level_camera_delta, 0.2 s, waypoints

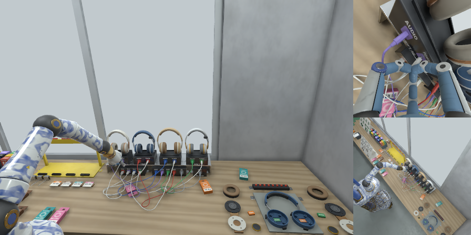R -399 677 1055, 10 80 59, 91 -32 28, 1, tips 0 -9 132, 6 3 129, -7 7 133. Base. Camera 784, -1 33 94, 100 4 0

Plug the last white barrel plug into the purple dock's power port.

R500500507500500500506t500516487i486492487m521485478 B500500500
